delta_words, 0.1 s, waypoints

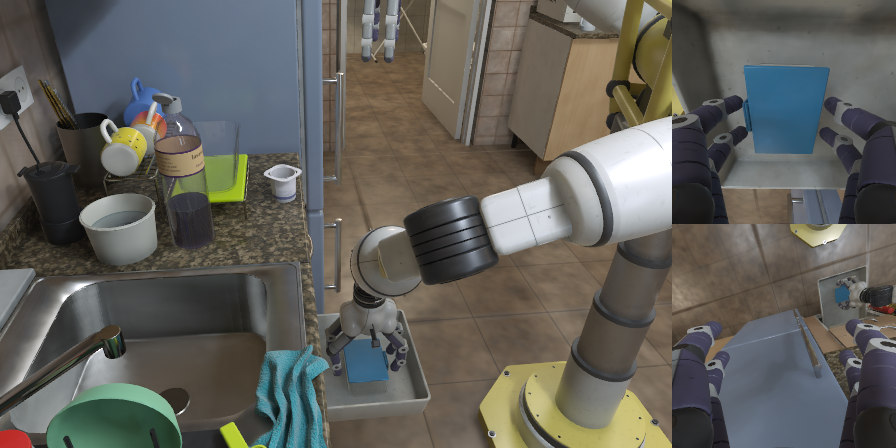R 128 334 1469, 0 100 0, -15 0 -99, 202, tips 29 -117 235, 29 116 235, -29 116 235, -29 -116 235. L 86 1088 1013, -1 100 7, -99 -1 -12, 135, tips 29 80 234, 29 -81 235, -29 -80 234, -29 80 234. Camera 1492, 0 53 85, 100 -1 0

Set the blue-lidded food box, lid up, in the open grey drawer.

L up 8 cw 1 close 1t500501500i500501500m500500500r500500500
